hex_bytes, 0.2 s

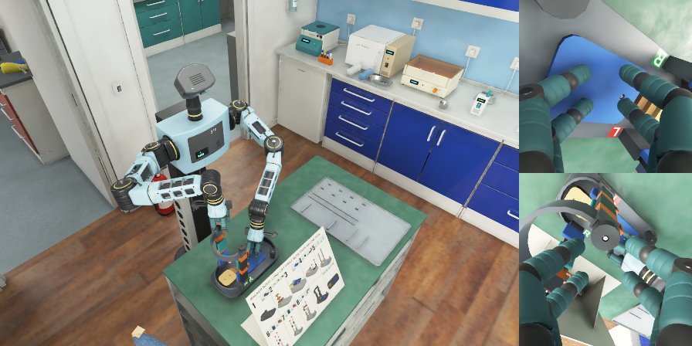R -145 1002 819, 10 99 0, 3 0 100, 35, tips 18 -26 131, 19 26 131, -19 25 131, -19 -25 131. L -31 1253 854, -11 89 -44, -21 -45 -87, 24, tips 19 20 132, 19 -20 131, -19 -20 131, -19 20 131. Base. Camera 1314, 0 67 74, 100 1 0

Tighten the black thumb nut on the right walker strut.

7BF7CD7477C88145C9C0780080780B8007F180A8007F680480080E80A800800800800800800B8F800800800800800800800800800800800800800800800
